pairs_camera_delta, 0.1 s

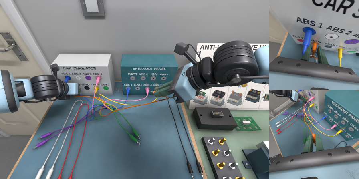R 81 8 423, -59 29 75, 46 -64 62, 11. L -289 1 626, 0 4 100, 100 0 0, 23. Base. Head 0 46. Camera 514, 0 -70 -72

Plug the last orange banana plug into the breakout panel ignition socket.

R: position x=+6 y=-9 z=+28 rotation rx=+0.0 ry=+11.4 rz=+11.2 grip=-11 | L: position x=+0 y=+0 z=+1 rotation rx=+0.0 ry=+0.1 rz=-0.1 grip=+1 | base forward=+0 left=+0 turn_left=+0.0
